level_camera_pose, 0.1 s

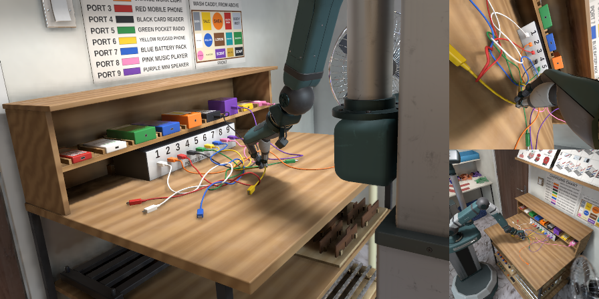R 76 304 1007, 15 90 40, -84 -10 54, 0, tips 16 43 126, 24 49 125, 7 49 127. Base. Camera 1117, -2 25 97, 100 8 0
R519576502515590540416490554000t500500500i500500500m500500500 B500500500

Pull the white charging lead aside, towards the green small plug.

R524575506516591538419490559000t500511497i498495499m499494497
